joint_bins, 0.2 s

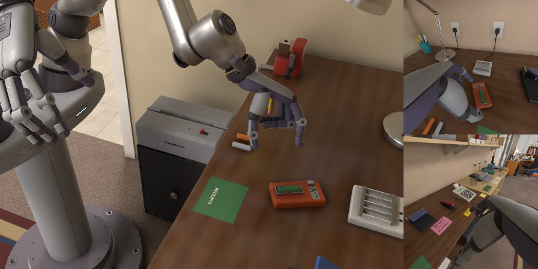R joints -19 5 97 120 -62 -67, 492 -240 322, 47 21 -86, 37 -93 -2, 106, tips 16 -12 136, 28 115 137, 5 116 138, -18 116 134. L joints -18 48 88 -84 31 134, 721 56 129, 29 -41 -87, -75 -66 6, 45, tips 16 -5 137, 27 -97 139, 5 -36 98, -11 -31 88. Camera 880 -560 652, -37 68 -64, 87 48 1

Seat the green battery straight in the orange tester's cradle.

128 128 128 128 128 128 255 128 128 128 128 128 128 128 128 128 128 128 128 131 114 152 99 123 159 115 128 128 128 128 128 128 128 128 128 128 128 128
